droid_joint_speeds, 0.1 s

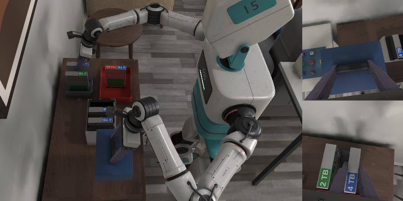R joints 80 38 -77 69 -110 76 30, 665 -282 136, 35 0 -94, 1 -100 0, 26. L joints 93 53 -69 115 -97 101 60, 479 236 282, 35 1 -94, 1 -100 0, 79. Torso joints 373. Base. Camera 464 703 1206, -11 -59 -80, -99 6 9

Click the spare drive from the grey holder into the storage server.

[0.25, -0.01, 0.08, -0.01, 0.11, 0.29, -0.04, 1.00, 0.00, -0.01, -0.01, -0.01, -0.01, 0.00, 0.00, 0.46, 0.001, 0.000, 0.000, 0.00]
